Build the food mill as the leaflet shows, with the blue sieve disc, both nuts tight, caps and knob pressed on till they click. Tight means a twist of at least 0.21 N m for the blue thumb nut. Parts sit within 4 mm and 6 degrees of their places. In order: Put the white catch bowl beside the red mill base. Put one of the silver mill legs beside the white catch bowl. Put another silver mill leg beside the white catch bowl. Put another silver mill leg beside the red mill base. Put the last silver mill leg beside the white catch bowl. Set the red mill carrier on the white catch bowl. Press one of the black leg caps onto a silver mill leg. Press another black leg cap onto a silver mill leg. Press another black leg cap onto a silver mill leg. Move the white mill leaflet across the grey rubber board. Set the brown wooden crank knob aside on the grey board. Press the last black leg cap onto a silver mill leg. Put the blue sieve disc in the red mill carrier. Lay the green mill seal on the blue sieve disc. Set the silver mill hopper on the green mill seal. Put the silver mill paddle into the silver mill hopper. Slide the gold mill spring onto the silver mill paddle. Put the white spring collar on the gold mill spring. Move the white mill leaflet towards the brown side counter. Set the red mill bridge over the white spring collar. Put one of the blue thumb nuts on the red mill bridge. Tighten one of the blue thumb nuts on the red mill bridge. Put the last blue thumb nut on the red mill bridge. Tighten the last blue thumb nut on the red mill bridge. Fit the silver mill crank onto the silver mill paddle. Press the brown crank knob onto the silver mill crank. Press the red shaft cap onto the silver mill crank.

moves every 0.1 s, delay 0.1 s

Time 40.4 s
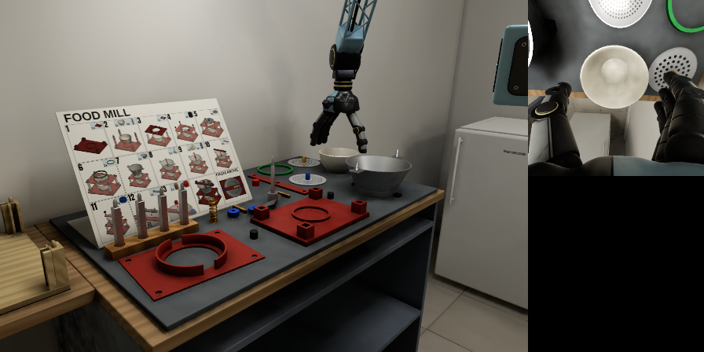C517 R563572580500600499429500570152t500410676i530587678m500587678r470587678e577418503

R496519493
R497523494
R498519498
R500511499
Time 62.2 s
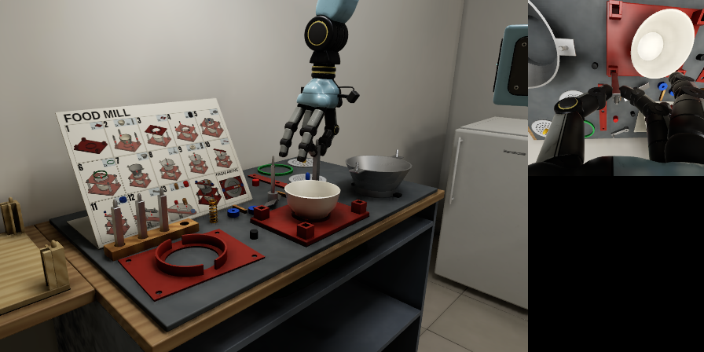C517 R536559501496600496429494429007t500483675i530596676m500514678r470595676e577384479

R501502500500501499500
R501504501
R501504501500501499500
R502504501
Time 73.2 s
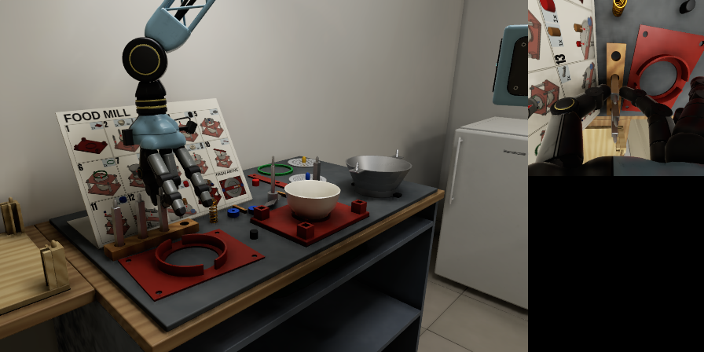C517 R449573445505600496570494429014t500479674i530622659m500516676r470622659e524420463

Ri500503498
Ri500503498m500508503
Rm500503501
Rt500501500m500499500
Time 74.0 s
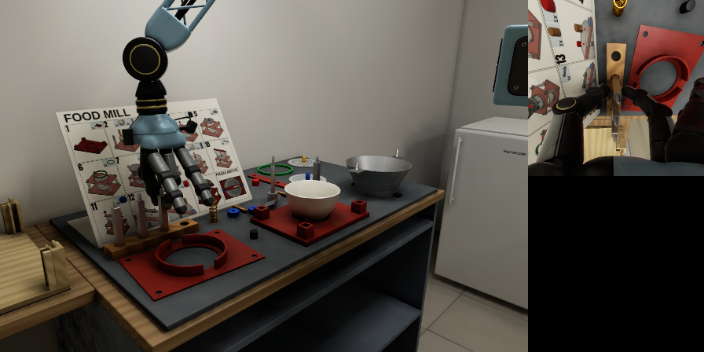C517 R449573445505600496570494429015t500480676i530625657m500519678r470625657e524420463

Rt500506500m500494500
Rt500503499m500496499
Rt500509496i500496504m500485493r500495504
Rt500517491i500493506m500473486r500493506
Rt500520490i500493506m500469483r500493506
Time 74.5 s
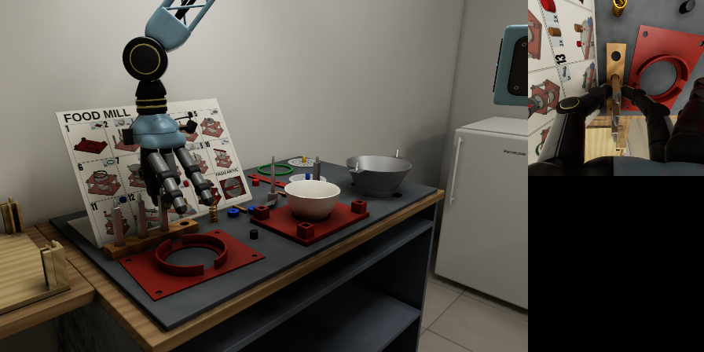C517 R449573445505600496570494429009t500483676i530623658m500516678r470623658e524420463

Ri500492506m500470484r500492506
Rt500520491i500492506m500469484r500492506
Ri500492506r500492505
Ri500492505r500492505
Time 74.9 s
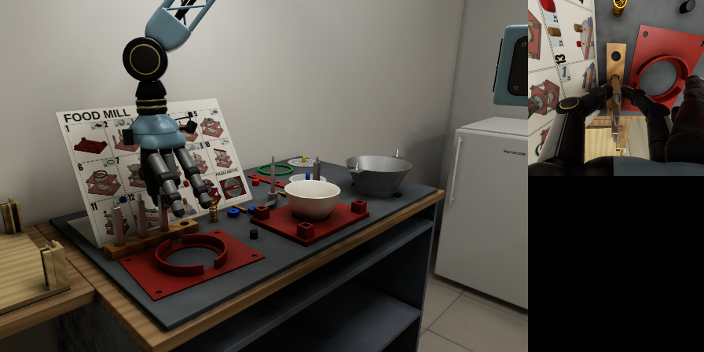C517 R449573445505600496570494429007t500484675i530615665m500515678r470614665e524420463

Ri500492505r500492505
Ri500493504r500492505
Ri500492504r500492505
Rr500491504
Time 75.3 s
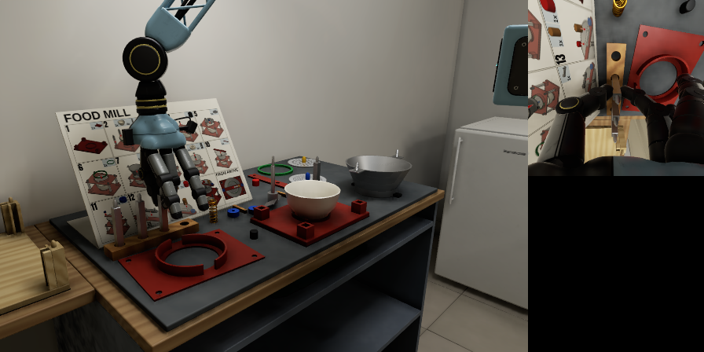C517 R449573445505600496570494429007t500484675i530604672m500515678r470604672e524420463

R500494500i500494503r500492504
R500486500i500494503
R501480500
R501477500
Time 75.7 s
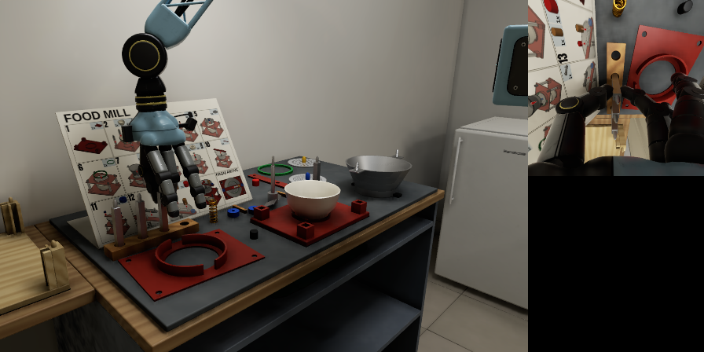C517 R449570445505600496570494429007t500484675i530598675m500515678r470596676e525418463

R507470502500503500500
R515463504500506500500
R528466507500511500500
R539476511500516500500
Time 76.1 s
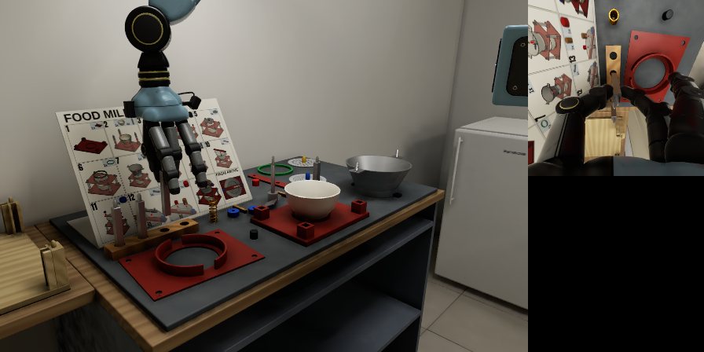C517 R454555446504600496566495425007t500484675i530595676m500515678r470595676e534403463

R545486513499518499500
R546492513499518499500
R547496513500518499500
R546497512500519499500
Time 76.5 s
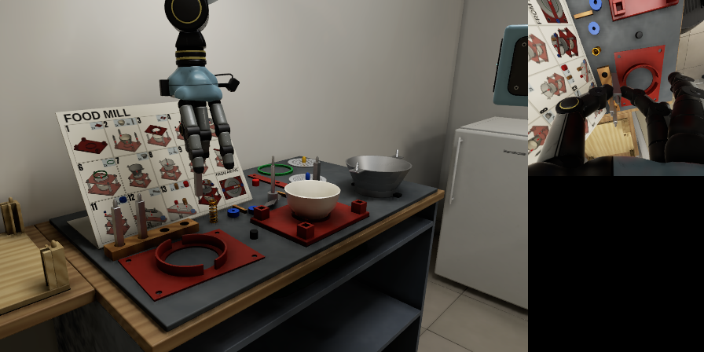C517 R473550452502600495543494410007t500484675i530595676m500515678r470595676e546391463

R547497513499519499500
R546497513499518500500
R547498513500518500500
R546498512500518499500
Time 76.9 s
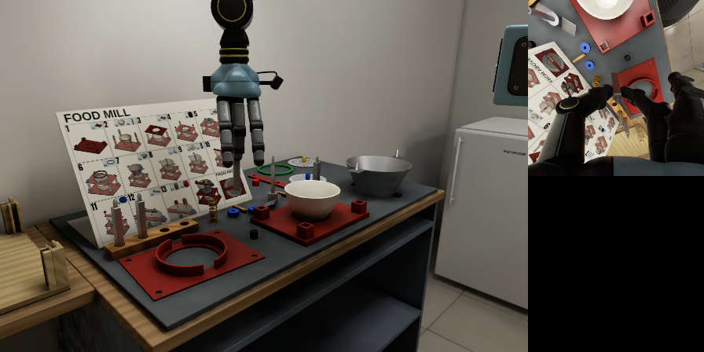C517 R493549458501600494516494401007t500484675i530595676m500515678r470595676e556382462

R546497513500519499500
R546497513500519499500
R547497512499518499500
R547497512499518499500
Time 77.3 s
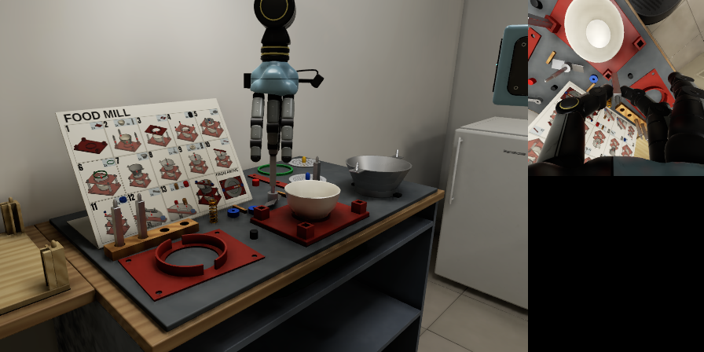C517 R510548463500600494491494401007t500484675i530595676m500515678r470595676e563376461

R546497513500518500500
R546498513500518500500
R546498513500518499500
R547498513500518499500
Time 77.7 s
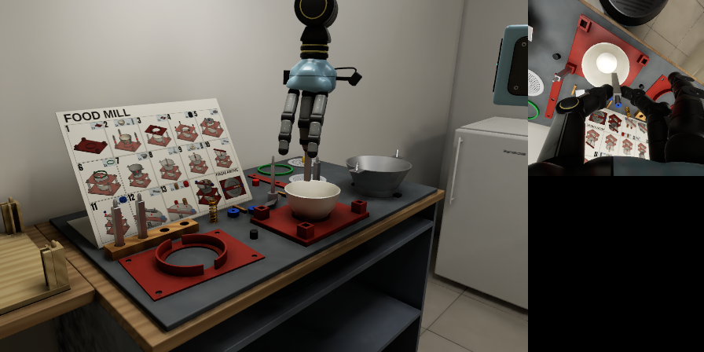C517 R533547469498600494461494408007t500484675i530595676m500515678r470595676e576370462

R547500512500519499500
R546505512500519499500
R540514511500516500500
R533523509500513500500
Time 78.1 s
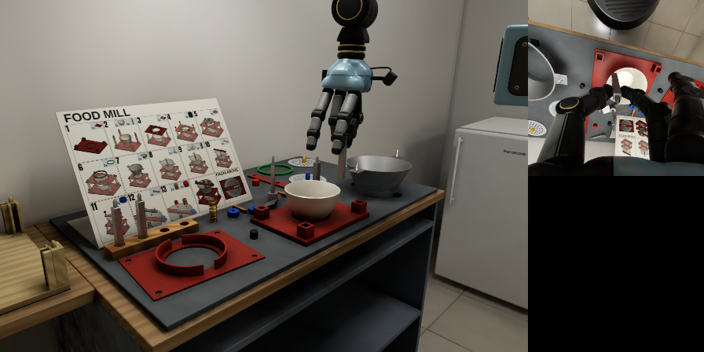C517 R552548475497600495437494423007t500484675i530595676m500515678r470595676e585369465

R522526506500508499500
R510523503501503499500
R502514500501501499500
R500505499
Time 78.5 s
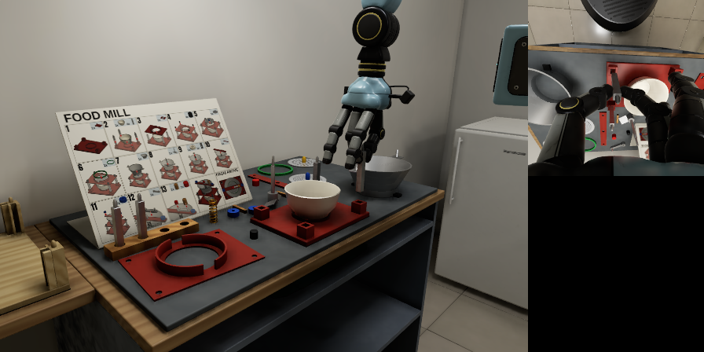C517 R560559477496600495429494430007t500484675i530595676m500515678r470595676e580376472

hold
R500500500
hold
hold
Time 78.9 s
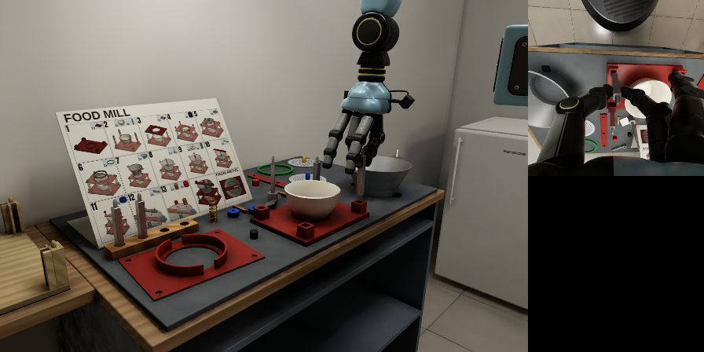C517 R560559477497600496429495430007t500484675i530595676m500515678r470595676e579376472

hold
R500500501
R501503501
R501505501499500500500
R501505501
